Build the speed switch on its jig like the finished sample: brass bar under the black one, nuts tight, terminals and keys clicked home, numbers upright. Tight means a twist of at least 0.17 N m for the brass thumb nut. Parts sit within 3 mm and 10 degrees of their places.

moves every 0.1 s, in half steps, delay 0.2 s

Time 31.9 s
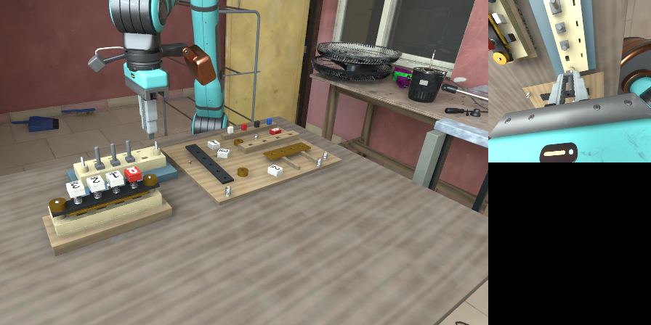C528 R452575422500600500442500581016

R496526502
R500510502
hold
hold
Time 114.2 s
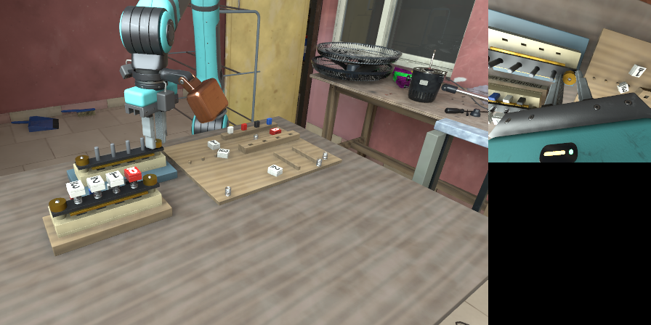C528 R455583425500600500555500584024

R500496504500630502500
R500496504500628502500
R500496504500628502500
R500496504500628500500
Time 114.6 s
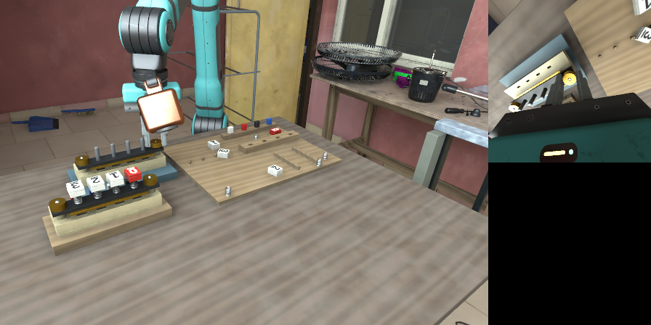C528 R455583425500600500598500518024

R500496504500630502500
R500496504500630502500
R500496504500630502500
R500496504500630500500
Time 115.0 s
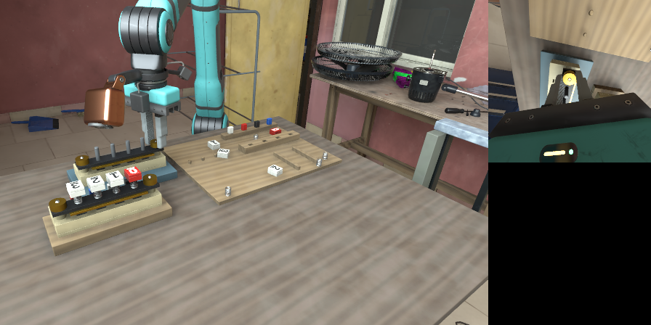C528 R455583425500600500581500442024

R500496502500628500500
R500496502500628500500
R500496502500628500500
R500496502500630500500
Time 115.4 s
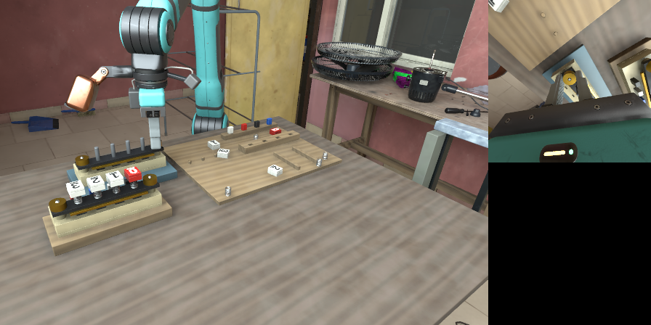C528 R455583425500600500514500401024

R500496502500630500500
R500496502500630500500
R500496502500630500500
R500496502500628500500
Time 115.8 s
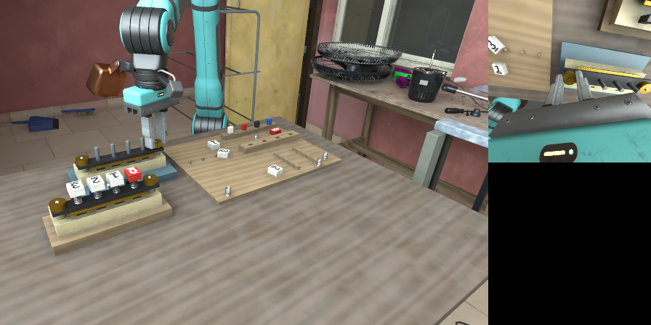C528 R455583425500600500438500422024

R500496502500596500500
R500496502500552500500
R500496502500516500500
hold
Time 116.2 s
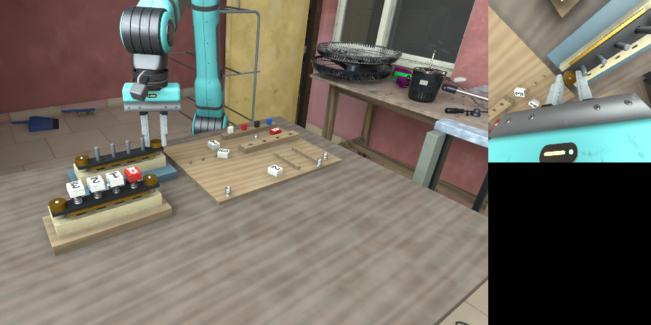C528 R455583425500600500401500487024

hold
R500496502500500500510
R500496502500500500505
hold
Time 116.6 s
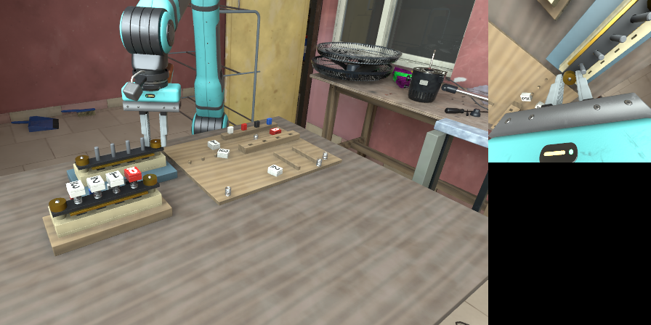C528 R455583425500600500400500494024

R500492504
R500486504
R500476504
R500468502
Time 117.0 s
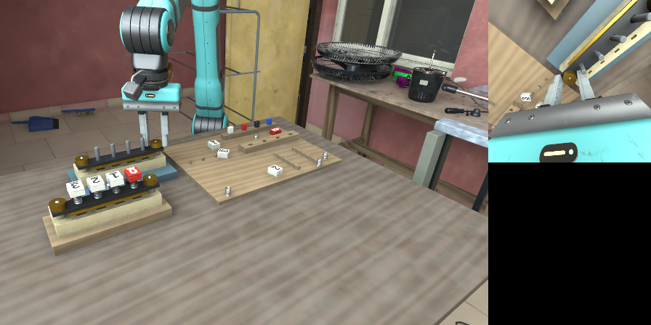C528 R455583425500600500400500494029

R498466502
R498470502
R498480502500468500500
R500488502500422500500
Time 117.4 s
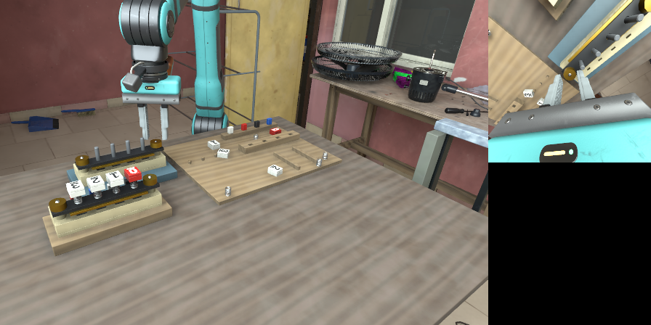C528 R455579425500600500400500494029

R500494502500382500500
R500496504500368500500
R500498504500366500500
R500498504500366500500
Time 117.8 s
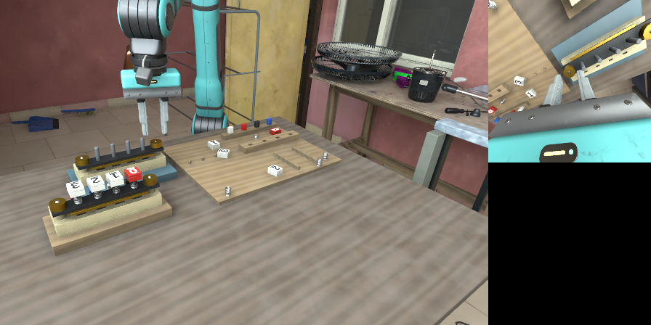C528 R455576425500600500410500457029

R500498502500366500500
R500496502498366500500
R500496502498366500500
R500496504498366500500
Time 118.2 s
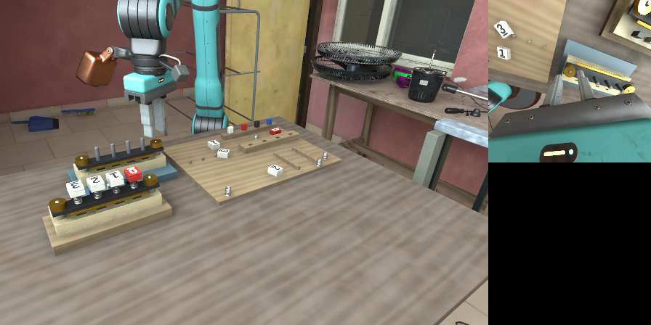C528 R455576425500600501471501404029

R500498504500368500500
R500498502500368500500
R500498502500368500500
R500496502500366500500
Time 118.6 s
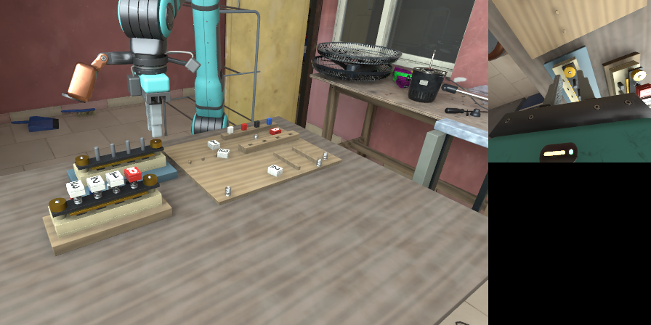C528 R455576425500600500552500415029

R500496504500366498500
R498496502500366498500
R498498502500366498500
R498498502500366500500
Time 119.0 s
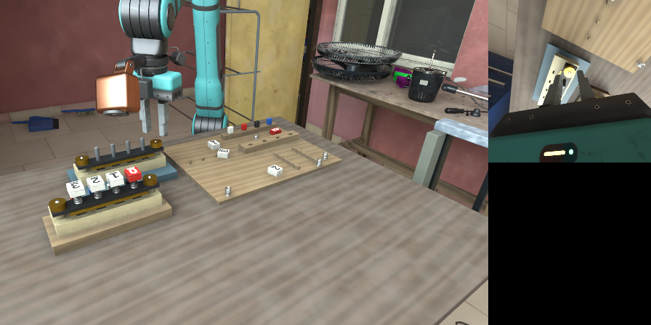C528 R455576425499600500598501481029

R500498502500366500500
R500496502500368498500
R500496502500368498500
R500496504500366498500
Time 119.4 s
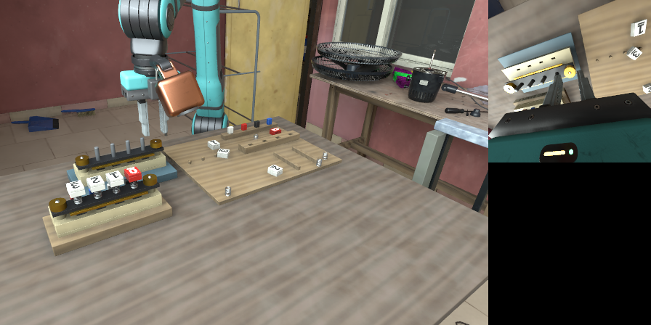C528 R455576425499600500580501560029

R500498504500366500500
R500498502500366500500
R500504502500368500500
R500510502502368500500
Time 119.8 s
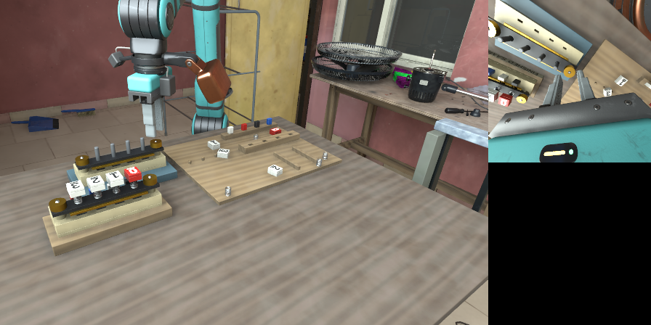C528 R455576425500600499509501600029

R500520502502372500500
R500526502500378500500
R500528502500396500500
R500522504500418500500
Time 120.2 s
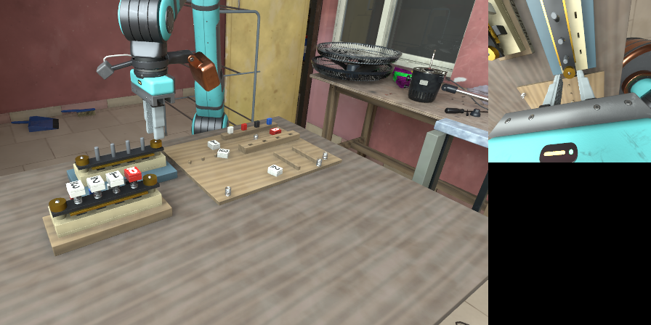C528 R455578425500600500433500574029

R500514502500448502500
R500506502
hold
R500498502500500500500
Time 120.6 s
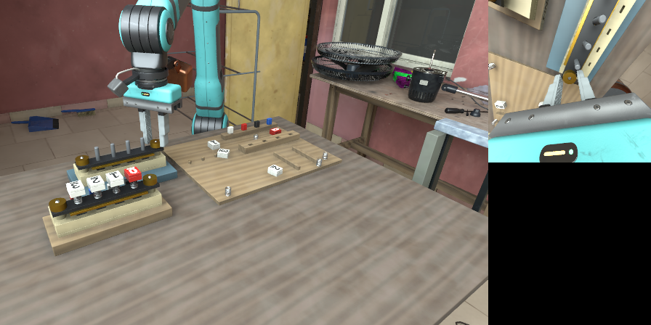C528 R455583425500600500404500528029

R498496502
hold
hold
hold
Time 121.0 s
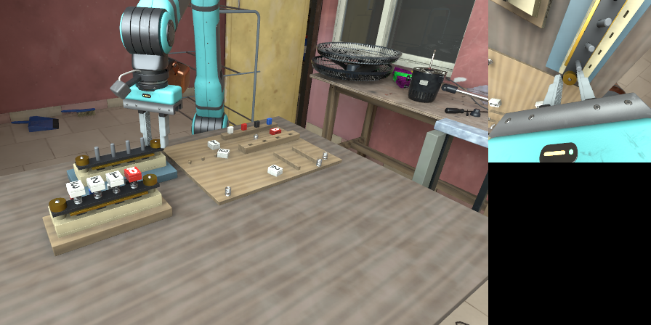C528 R455583425500600500403500525029

R500498502500516500491
R500498502500534500500
R500498504500562500500
R500498504500584500500
R500498504500606500500
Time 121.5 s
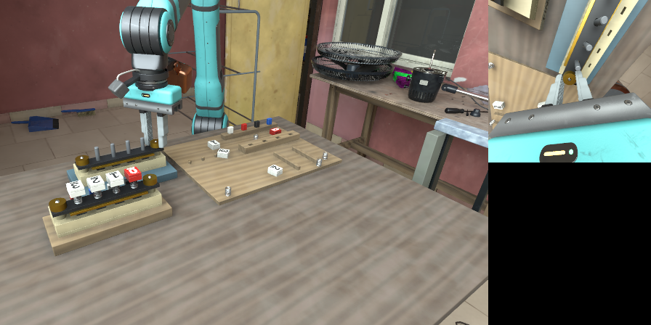C528 R455583425500600500406500533023

R500498504498620500500
R500498504498628500500
R500498504500630500500
R500498502500630500500
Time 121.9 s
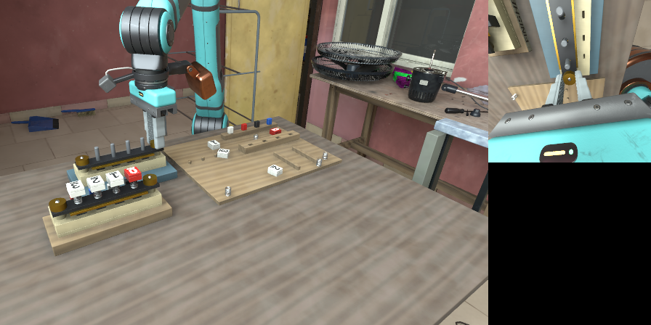C528 R455583425500600500441500581022

R500498502500630500500
R500498502498628500500
R500498502498628500500
R500498502498628500500
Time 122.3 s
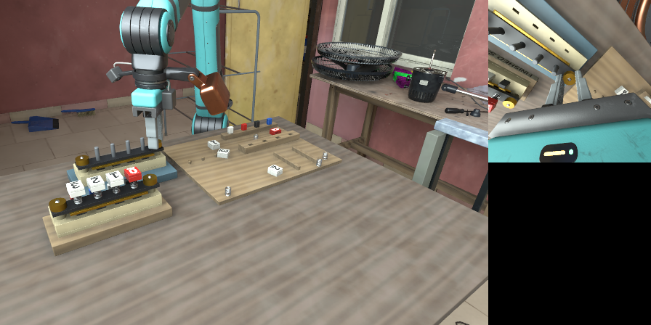C528 R455583425500600500518500598022

R500498502498630500500
R500498502498630500500
R500498502498630500500
R500498502498630500500
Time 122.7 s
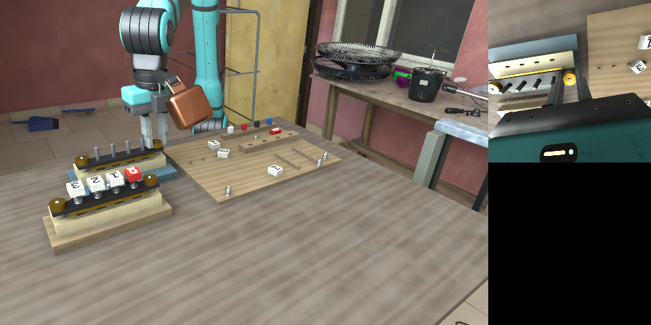C528 R455583425500600500583500556022

R500498502498630502500
R500498502500628502500
R500498502500628502500
R500498502500628500500
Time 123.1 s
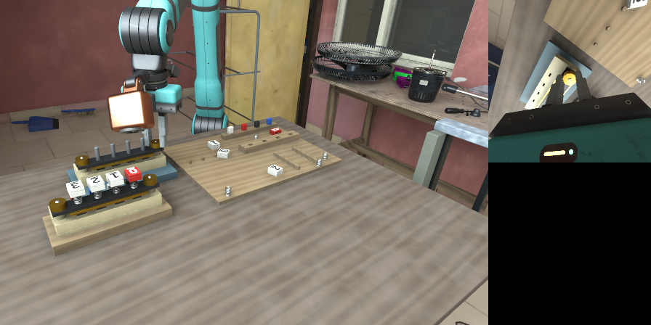C528 R455583425500600500598500478022

R500498502498630500500
R500498502500630502500
R500498502500630502500
R500498502500630500500
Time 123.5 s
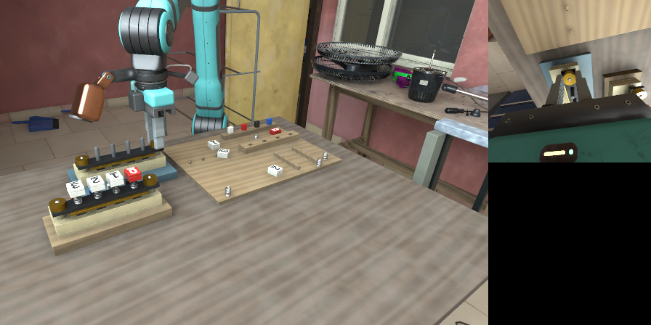C528 R455583425501600500552500414022

R500498502500630500500
R500498502500628500500
R500498502500628500500
R500498504500628500500
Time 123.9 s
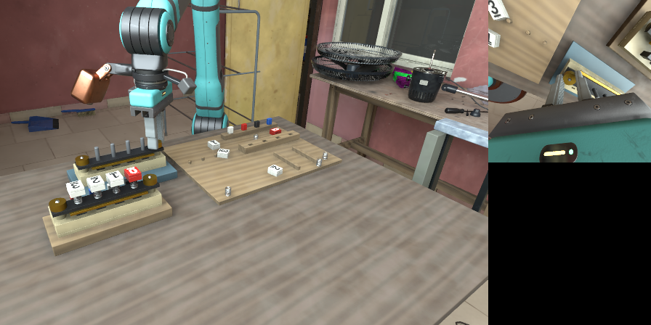C528 R455584425500600500473500404022

R500498504500630500500
R500498504500628500500
R500498504500598500500
R500498504500554500500
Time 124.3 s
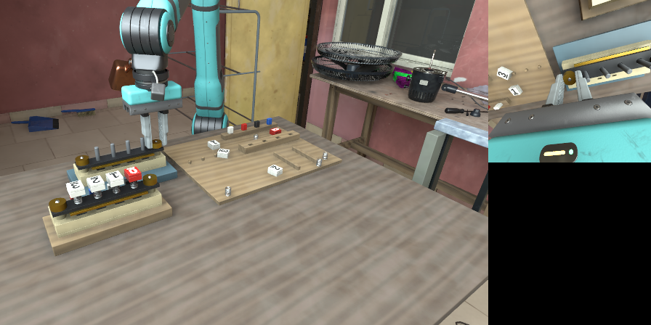C528 R455584425500600499412500452022

hold
hold
hold
R500496502500500500500
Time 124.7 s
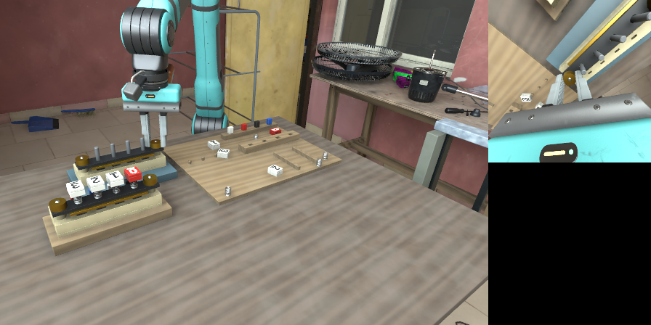C528 R455584425500600500400500495022

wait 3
R500496502500500500507
hold
hold
R500490504500498500500
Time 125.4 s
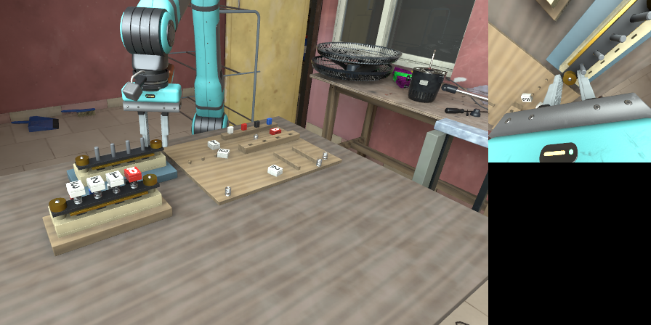C528 R455583425500600500400500495029

R500482504
R500472504
R500466504
R500466502
R500470502500492500500
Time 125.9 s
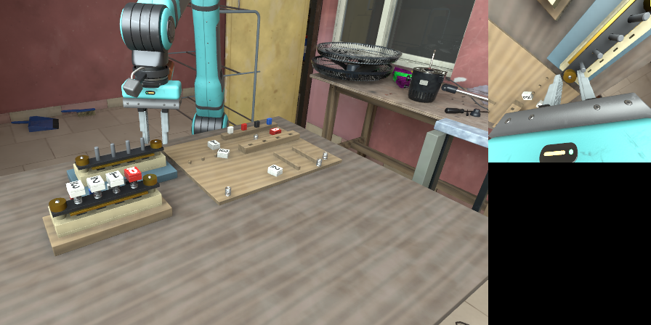C528 R455581425500600500400500494029

R500482502500452500500
R500492504500408500500
R498496504500376500500
R498498502500368500500
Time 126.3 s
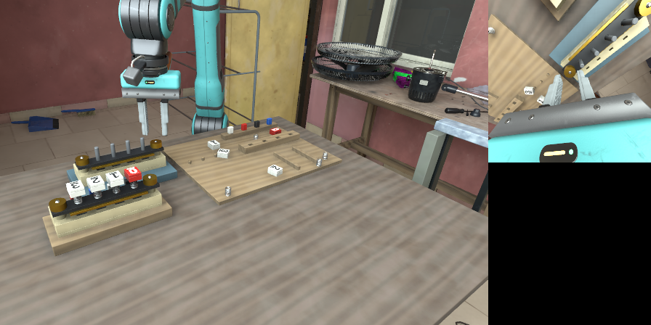C528 R455576425500600500401500486029

R500498502500366500500
R500498502500366500500
R500496504500366500500
R500496504500368500500
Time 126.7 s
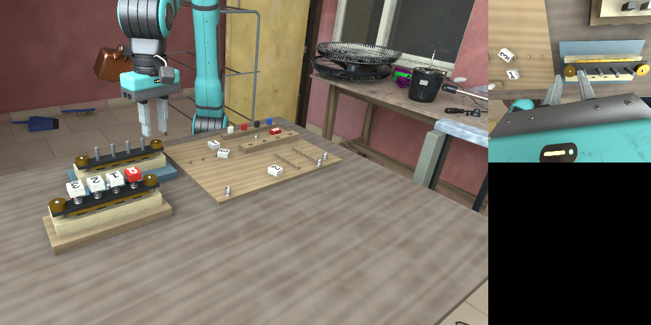C528 R455576425500600500440500420029

R500496502498368500500
R500498502498366500500
R500498502498366500500
R500498504500366500500
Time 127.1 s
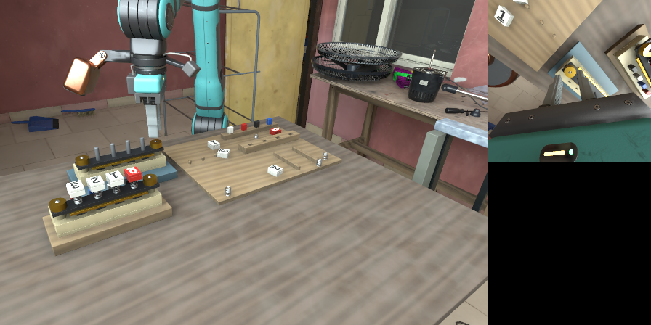C528 R455576425500600501519501402029

R500496502500368500500
R498496502500366500500
R498496502500366498500
R500498504500366498500
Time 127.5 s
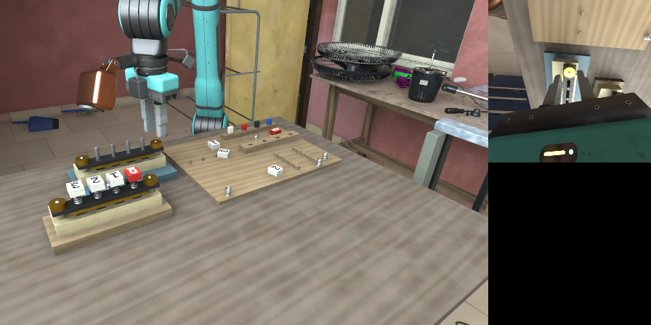C528 R455576425500600500585501448029

R500498502500368498500
R500498502498368500500
R500496502500366500500
R500496504500366500500
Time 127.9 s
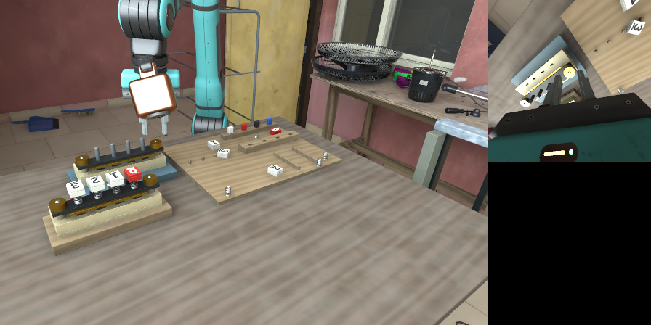C528 R455576425500600500596500529029

R500496502502366500500
R498498502500366498500
R498498502500366498500
R498498504500368500500
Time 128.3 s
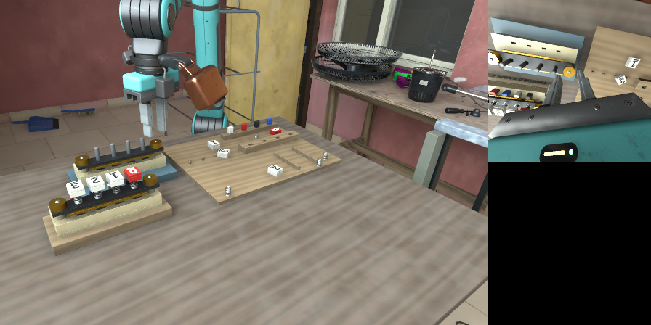C528 R455576425499600500543501590029

R500504502500368500500
R502514502502368500500
R500524502502374500500
R500530502500382502500
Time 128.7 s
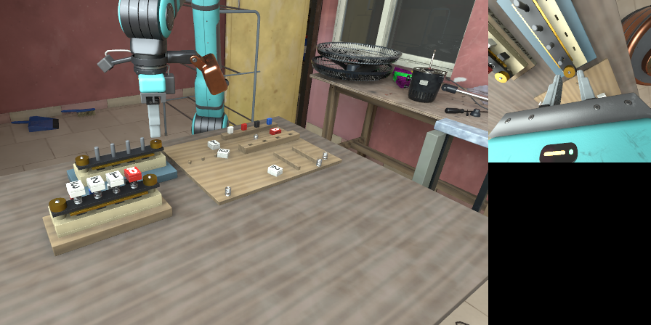C528 R455577425500600499462501593029

R500526502500404500500
R500522502500426500500
R500512502500458500500
hold
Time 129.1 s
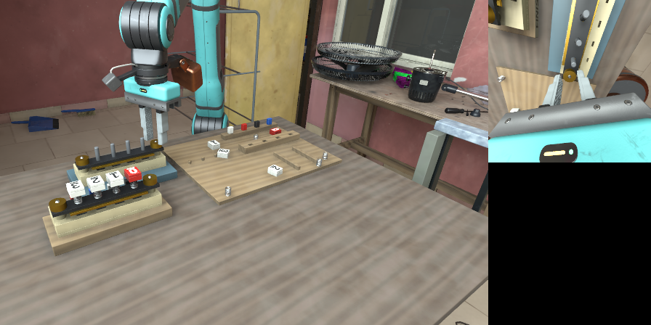C528 R455582425500600499410500543029

R500498504500496500500
hold
hold
R500496502500516500491
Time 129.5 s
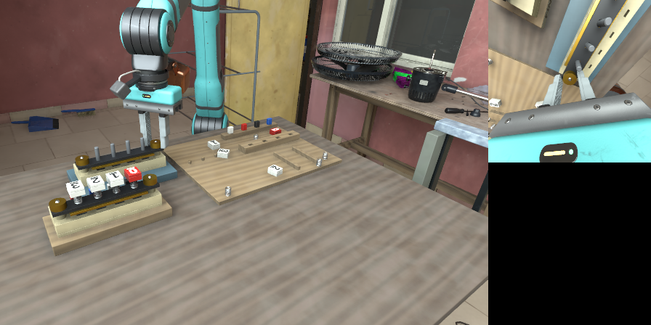C528 R455584425500600500403500525029

R500496502500534502500
R500496502500562500500
R500496502500584500500
R500496502498606500500
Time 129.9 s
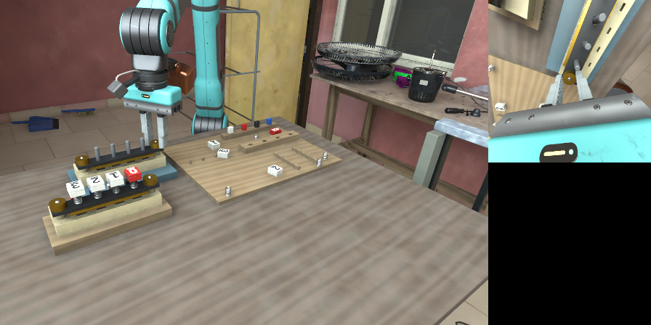C528 R455584425500600500407500537024

R500496502498620500496
R500496502498628500500
R500496502500630500500
R498496502500630500500
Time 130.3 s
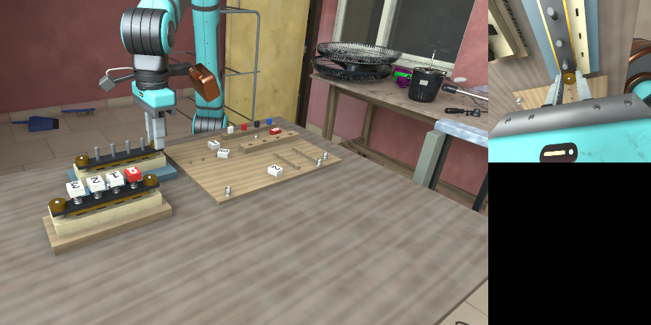C528 R455584425500600500449500586024

R498496502498630500500
R498496502498628500500
R498496504498628500500
R500496504498628500500
